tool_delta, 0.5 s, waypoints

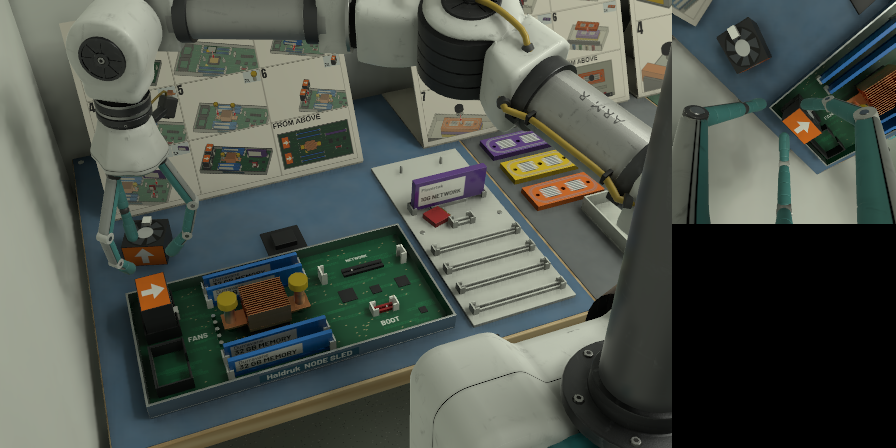R -260 631 668, -9 100 0, 61 6 -79, 52, tips 0 -33 200, 28 16 200, -28 16 200. Camera 1575, -1 66 75, 100 2 0

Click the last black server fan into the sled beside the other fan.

R525438506517487434525t500488500i511506500m489506500
